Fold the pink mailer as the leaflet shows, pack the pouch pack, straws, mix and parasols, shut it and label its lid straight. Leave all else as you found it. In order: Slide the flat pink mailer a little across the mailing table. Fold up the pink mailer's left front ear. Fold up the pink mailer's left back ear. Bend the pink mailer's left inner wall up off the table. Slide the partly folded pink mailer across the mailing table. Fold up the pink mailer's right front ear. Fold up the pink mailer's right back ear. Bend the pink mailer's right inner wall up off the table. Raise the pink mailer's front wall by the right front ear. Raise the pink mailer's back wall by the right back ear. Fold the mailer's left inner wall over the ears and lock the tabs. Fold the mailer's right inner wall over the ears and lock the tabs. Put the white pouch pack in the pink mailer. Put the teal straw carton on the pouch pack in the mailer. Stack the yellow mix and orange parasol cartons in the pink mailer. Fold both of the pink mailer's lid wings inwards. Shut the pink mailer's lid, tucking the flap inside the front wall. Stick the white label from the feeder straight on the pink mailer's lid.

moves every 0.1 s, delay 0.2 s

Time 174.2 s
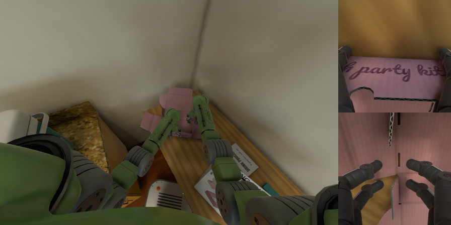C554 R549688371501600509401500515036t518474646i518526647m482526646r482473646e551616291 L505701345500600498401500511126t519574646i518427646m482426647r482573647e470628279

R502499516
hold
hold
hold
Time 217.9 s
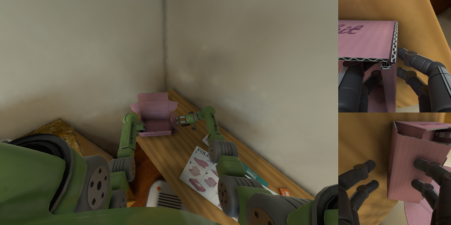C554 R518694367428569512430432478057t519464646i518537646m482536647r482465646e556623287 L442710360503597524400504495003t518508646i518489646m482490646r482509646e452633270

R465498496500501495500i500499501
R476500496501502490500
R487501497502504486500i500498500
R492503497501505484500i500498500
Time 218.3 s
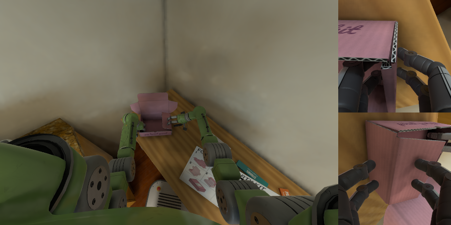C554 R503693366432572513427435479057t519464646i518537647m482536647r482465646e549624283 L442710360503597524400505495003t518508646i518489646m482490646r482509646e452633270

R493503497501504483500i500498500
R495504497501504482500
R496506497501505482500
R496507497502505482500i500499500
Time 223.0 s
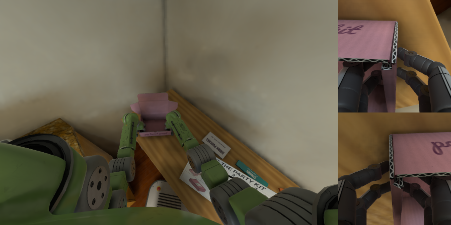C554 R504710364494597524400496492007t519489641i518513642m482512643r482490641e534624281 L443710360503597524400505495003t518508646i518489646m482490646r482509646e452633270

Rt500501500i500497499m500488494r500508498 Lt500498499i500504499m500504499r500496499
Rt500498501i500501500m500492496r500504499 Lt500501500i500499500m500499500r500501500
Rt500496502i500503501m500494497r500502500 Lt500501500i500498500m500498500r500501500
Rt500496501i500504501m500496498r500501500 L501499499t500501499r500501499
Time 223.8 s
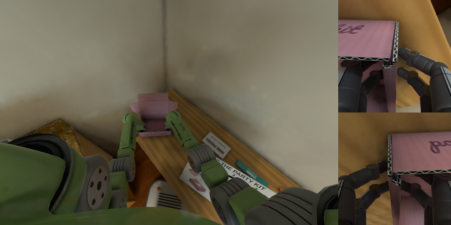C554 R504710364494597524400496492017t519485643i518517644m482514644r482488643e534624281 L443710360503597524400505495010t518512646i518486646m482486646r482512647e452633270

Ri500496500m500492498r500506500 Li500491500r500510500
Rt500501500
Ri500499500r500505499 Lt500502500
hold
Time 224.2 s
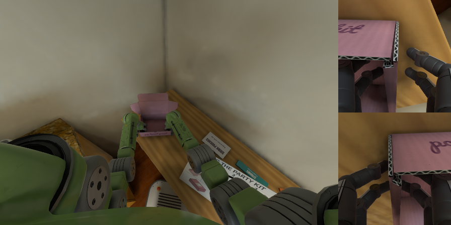C554 R504710364494597524400496492011t519487644i518514643m482513645r482488644e534624281 L443710360503597524400505495038t518527647i518472646m482472646r482527647e452633270

hold
L501499499500500501500
Rm500494498 L501497499500499504500
L501496499500499505500
hold
Ri500500501
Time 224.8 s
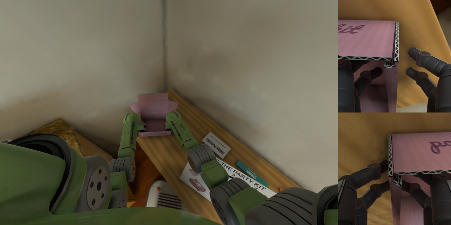C554 R504710364494597524400496492011t519487644i518514643m482513645r482489644e534624281 L443709360500597524400501494040t518528647i518472646m482472646r482528647e453633270

hold
Ri500499500 L501492499
Ri500499499 L501472499
L502457500500500499500
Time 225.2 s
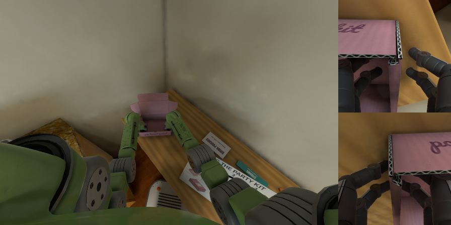C554 R504710364494597524400496492012t519487644i518515644m482513645r482489644e534624281 L443709360498597524400500494040t518528647i518472646m482472646r482528647e453632270

L504456500499500497500
L508463501497501494500
L513473504496502489500
L518480507495502486500
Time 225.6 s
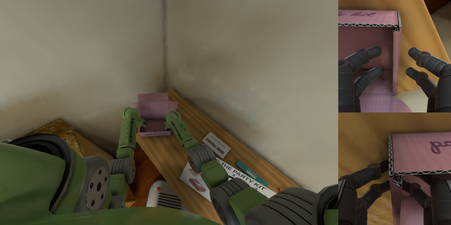C554 R504710364494597524400496492012t519487644i518515644m482513645r482489644e534624281 L444693361501597524400503494040t518528647i518472646m482472646r482528647e452628270

L520484507494503484500
Ri500500501 L522486507494503483500
L524488508495502483500
L528491510496500483500
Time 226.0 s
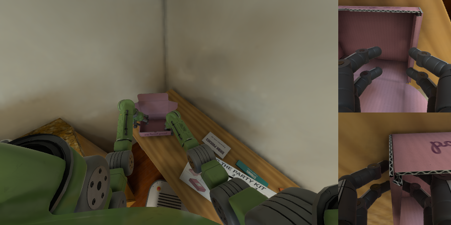C554 R504710364494597524400496492011t519487644i518515644m482513645r482489644e534624281 L452685363523596516403524496040t518528647i518472646m482472646r482528647e450623278

Ri500499499 L532494513497499483500
Rr500505498 L535496514498498483500
L537498515498496482500
L539499516498495482500
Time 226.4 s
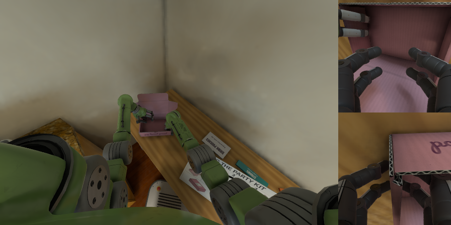C554 R504710364494597524400496492012t519487644i518515644m482513645r482489644e534624281 L465681369546588511412547495040t518528647i518472646m482472646r482528647e449620287

L539499517499495483500
Rr500504499 L534499514499496485500
L518500507500498492500
L505500501
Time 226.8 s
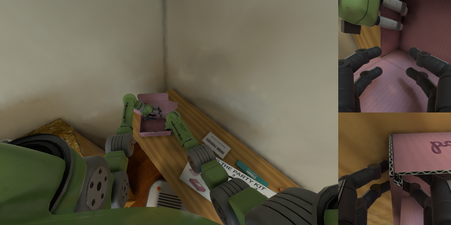C554 R504710364494597524400496492012t519487644i518515644m482513645r482489644e534624281 L482680376566574512427567488040t518528647i518472646m482472646r482528647e450620294

hold
hold
hold
L508502495500504500500t500498500i500501500m500501500r500498500
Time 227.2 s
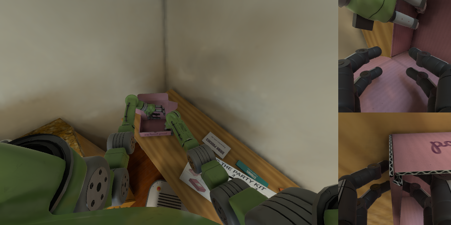C554 R504710364494597524400496492011t519487644i518515644m482513645r482489644e534624281 L485680378569571513430571487040t518528647i518472646m482472646r482528647e450620294

L515503491500507500500t500495500i500505500m500504500r500495500
L518503493500505500500r500495500
L517503497t500495500m500504500r500495500
L516503498t500495500i500504500m500504500r500495500
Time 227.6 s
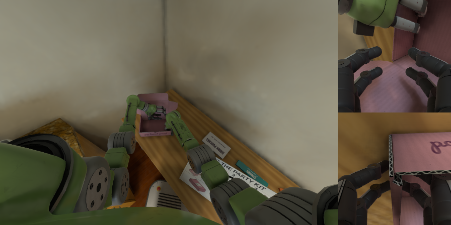C554 R504710364494597524400496492011t519487644i518515644m482513645r482489644e534624280 L489681375570571509430571491034t518525647i518475646m482474646r482525647e452620295

L516503499t500495500i500504500m500504500r500495500
L516503499t500495500i500504500m500504500r500495500
L516502499t500495500i500504500m500504500r500495500
L516502499t500495500i500504500m500504500r500495500
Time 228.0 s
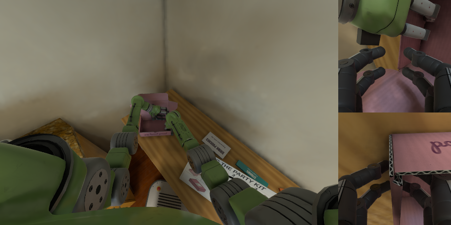C554 R504710364494597524400496492011t519487644i518515644m482513645r482489644e534624281 L496683375570571508430571491024t518519647i518479646m482478646r482519647e454621295

L516503498t500495500i500504500m500504500r500495500
L515504498t500495500i500504500m500504500r500495500
L515505499t500495500i500504500m500504500r500495500
L512508499t500495500i500504500m500504500r500495500
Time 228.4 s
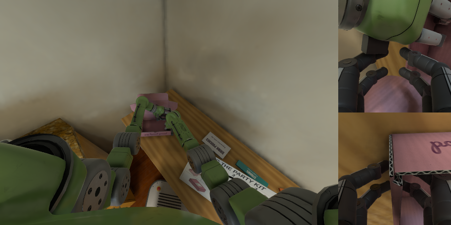C554 R504710364494597524400496492011t519487644i518515644m482513645r482489644e534624281 L503685375570571508430571491013t518513647i518484646m482483646r482514647e457621295

L510511498t500495500i500504500m500504500r500495500
L506511499t500495500i500504500m500504500r500494500
L501511499i500505500m500504500
L498511498i500505500m500504500
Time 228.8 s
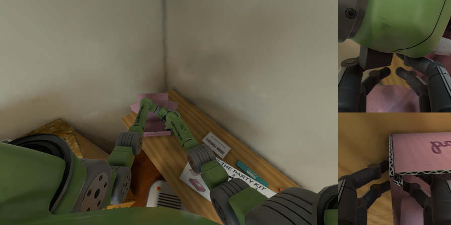C554 R504710364494597524400496492011t519487644i518515644m482513645r482489644e534624281 L507689375570571508430571492002t518507647i518488646m482487646r482508647e458622296

L496510499i500505500m500504500
L496511499i500505500m500505500
L495513498m500507499
Rt500503500i500497500m500492498r500507499 L495514498m500509498
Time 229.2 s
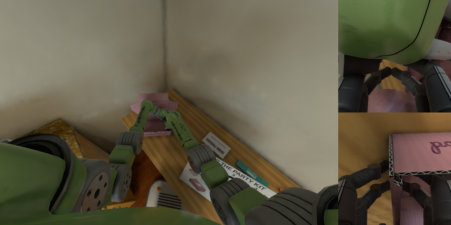C554 R504710365494597524400496492011t519487644i518515644m482513645r482488644e534624281 L506693376570571509430571492000t518505647i518491647m482487648r482499645e458623298

L495516498t500494497i500515493m500517493r500497498
Rt500503500i500497500m500492498 L495516498t500489494i500525487m500526487r500489494
Rr500506498 L495517498t500486491i500533480m500535480r500484489
Rm500491496 L495517498
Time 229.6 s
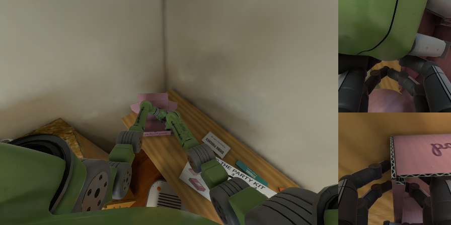C553 R503710365494597524400496492008t519489644i518513644m482512645r482490645e534624283 L504694377570571509430571492000t519499644i518489649m482485649r482493642e457624300

Ri500498499 L496517498i500535480
Lt499487491i500540475m500543474r500483487
Lt499487491i500542473m500545472r500483486
Rr500506497 L497515497t499487491
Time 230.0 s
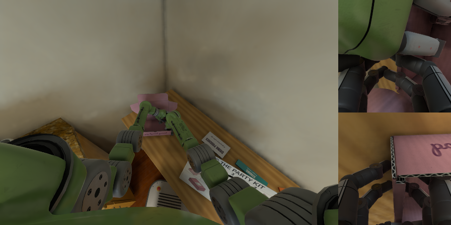C553 R503710366494597525400496492007t519489644i518513644m482512646r482490645e534624283 L504696378570570510430571492000t519494641i518488649m482482650r482489639e456624301

Lt499487491i500543472m500546471
Rt500501500i500499500m500493497r500505498 Lr500485489
Rt499500500i500501501m500494498r500503499 L497514497499501500500
Rt500499500i500502501m500495498r500502499 Lr500486491
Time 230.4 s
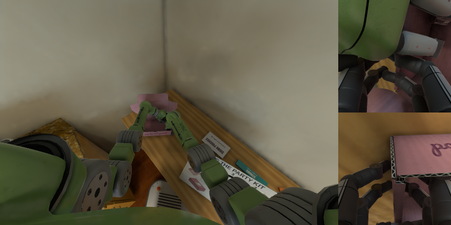C553 R504710365494597524400496492007t519489644i518512644m482511645r482490644e534624283 L503696378570571510430571492000t519492641i518487649m482482650r482487636e456624301

Ri500503500m500496498 L498513497
Rt500499500i500503500r500501499
Rm500497499r500501500
Rt500499501i500502501m500498499
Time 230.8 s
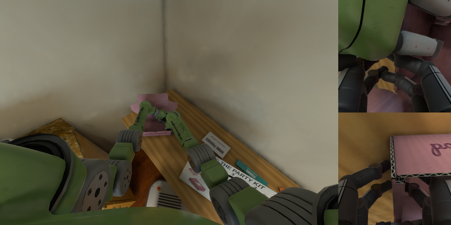C553 R504710365494597524400496492012t519488645i518515644m482512645r482489645e534624283 L504696378570570509430571492000t519492640i518486649m482482650r482487635e456624301

Rr500501500
hold
R500501502t500501500i500499500m500496499r500503500
R500502503
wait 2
L497514497
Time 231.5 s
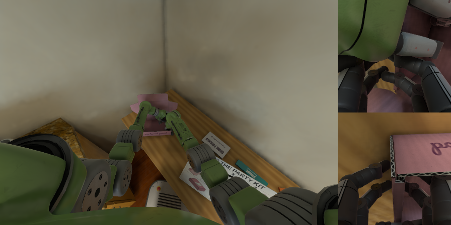C553 R504710366494597525400496492012t519488645i518516645m482512646r482489646e534624283 L504696378570570509430571491000t519492640i518486649m482482650r482487635e456624301

L497516497
L496517497r500487493
L496518497t499490493
hold
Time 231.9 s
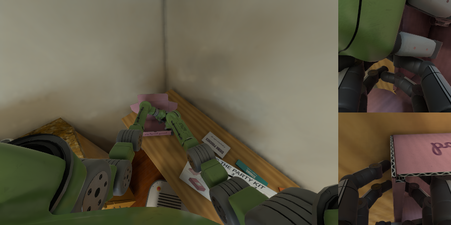C553 R503710366494597525400496492012t519488645i518516645m482512646r482489646e534624284 L503697378571570509430571492000t519490639i518485649m482482650r482486634e456624302

Rm500496499 Lr500489495
Lt499493495r500490495
hold
Lt499494496i500547470r500491496
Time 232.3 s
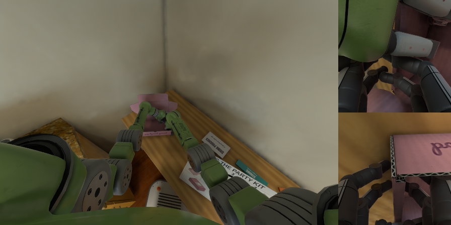C553 R504710366494597525400496492012t519488645i518516645m482512646r482489646e534624284 L503697378571570510430571492000t519488637i518484650m482482650r482484633e456624302

hold
Lt499496498i500547470m500546472r500492497
Lt499506505i500536483m500534484r500502506
Lt499514511i500525491m500522492r500511511
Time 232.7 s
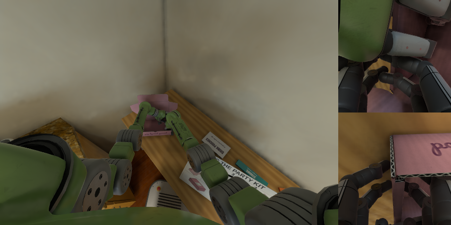C553 R504710366494597525400496492012t519488645i518516645m482511646r482489646e534624283 L502698378570570509430571492000t519484633i518481650m482482650r482484632e456624302

L502512496
Rm500498499 Lt500515512i500522492m500519493r500513511
Lt500517512i500518494m500515495r500516511
Lt500518512i500517494r500516511
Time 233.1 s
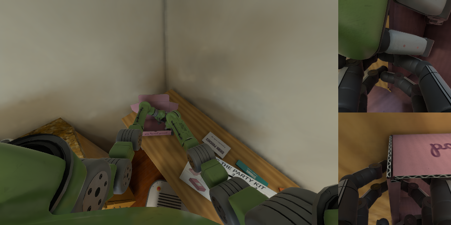C553 R504710366494597525400496492012t519488646i518516645m482511646r482488646e534624283 L502698378571570509430571492000t519485634i518481651m482481650r482486635e456624302

Li500518494
Rm500499499r500503499 L503510496t499516511
Rm500499500r500501500 L508492502499497501500t499520511i500513495m500511495r500520511
Rt500499500i500501500m500501500r500499500 L510473507499494501500t500526510i500503495m500502496r500528511
Rt500498500i500502500r500499500 L495466507499495500500t500527508i500494496m500495497r500530508
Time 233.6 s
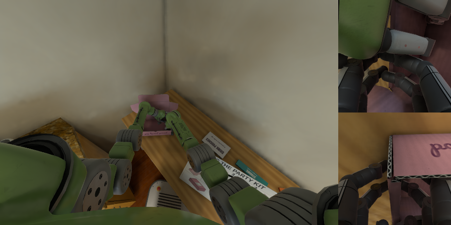C553 R504710366494597524400496492012t519488646i518516645m482511646r482488646e534624283 L503697378571570510430571492000t519488637i518482651m482482650r482489637e457624300

Rt500497500i500503500m500502500r500498500 L475469500500498500500t500521503i500489498m500490499r500520502
Rt500497500i500503500m500503500r500497500 L459477494501500501500t500512501m500492500
R499496497t500494500i500506500m500508500r500492500 L453482492501501503500i500495500
R499484499500501498500t500488500i500512501m500514500r500487500 L451485490500501508500
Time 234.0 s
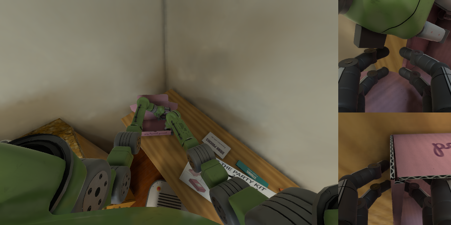C554 R503710364494597524400496492017t519485646i518518645m482513646r482487646e534624280 L497684378569571513430570487024t519520647i518480646m482480647r482520647e453622293

R500472500500501496500t500489500r500488500 L453487487501501513500
R501461500500501496500t500493500i500507501 L454489484501502519500
R503456498t500497501i500501501m500504501 L455489481501503522500
R505453498498500500500 L456488480502503523500
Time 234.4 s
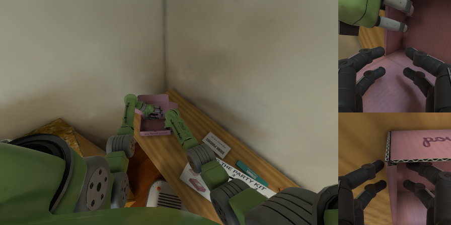C554 R504702364498597524400499493038t519474646i518528646m482525646r482475646e534622279 L476679374559580514421560489029t519523647i518477646m482477647r482523646e450620288

R508453497496500500500 L455489479502503524500
R510453497495500500500r500499500 L454489480501503524500
R511457498495500500500 L458490482501503522500
R508473499 L474494488501502515500
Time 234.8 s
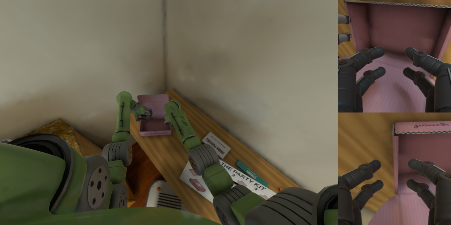C554 R506682364499598521400500494040t519472647i518528647m482528647r482473646e535616279 L455674366529594514405530493030t519523647i518477646m482477647r482523646e450619280

R504491499 L491498495
hold
hold
hold
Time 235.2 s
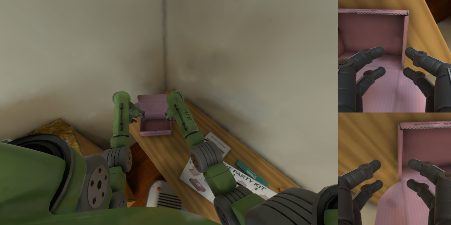C554 R508673364499598518400500493040t519472647i518528647m482528647r482472646e536613280 L445672362513598515401514496030t519523647i518477646m482477647r482523646e450619277

hold
R501499497
R501498496 L501500498
hold
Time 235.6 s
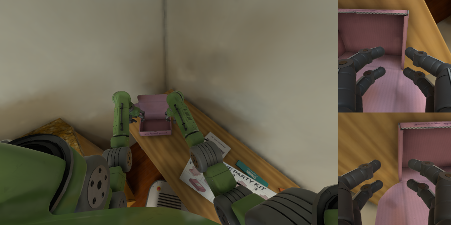C554 R508673363499598518400500494040t519472647i518528647m482528647r482472646e536613280 L446672362513598515401514496030t519523647i518477646m482477647r482523646e450619276

R501499498
hold
hold
R526500491 L510501499498485500500t500502500i500498500m500498500r500502500
R551500482 L519503500495470500500t500508500i500492500m500492500r500508500
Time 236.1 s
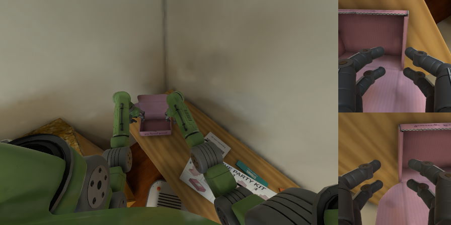C554 R508672363499598518400500493040t519472647i518528647m482528647r482472646e536613279 L446673362513598515401514496030t519523647i518477646m482477647r482523646e450619276

R562500478 L524503500494465501500t500513500i500487500m500487500r500513500
R563500478 L525502501495465501500t500517500i500483500m500483500r500517500
R561501479 L525504501495465501500t500518500i500482500m500481500r500519500
R559501479499500499500 L524505502495465500500t500518500i500481500m500481500r500519500
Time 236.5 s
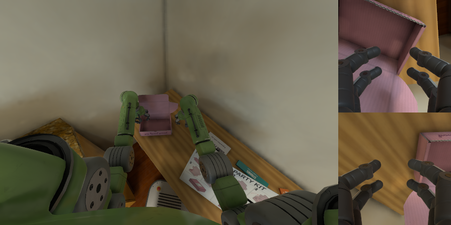C554 R532672356498598518400499493040t519472647i518528647m482528647r482472646e546617268 L454674362506599511414511450053t519535647i518466646m482466647r482534647e454617278

R559501480 L523504503495465500500t500518500i500481500m500481500r500519500
R559501480 L522504502494465500500t500518500i500481500m500481500r500519500
R560500479 L522504501494465500500t500518500i500481500m500481500r500519500
R560500479 L520503501495467500500t500514500i500483499m500483499r500517499
